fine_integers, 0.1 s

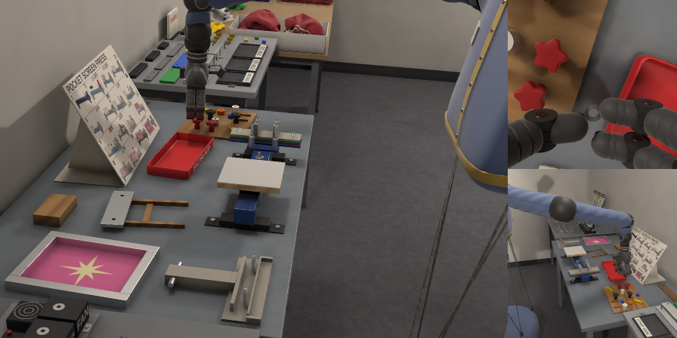R 825 -555 74, 1 0 -100, -17 99 -1, 5, tips 0 -15 158, 15 15 160, -15 10 159. Base. Camera 476 1348 801, 8 -90 -42, -99 -11 5
82470,-55452,7394,-2655,31161,-62,517,0,-1515,15812,1517,1484,16047,-1517,1021,15886,0,0,0

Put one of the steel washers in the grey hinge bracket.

77767,-51698,9566,-2539,31296,93,299,0,-1445,15761,1517,1325,15915,-1517,1104,15930,5,-3,-4
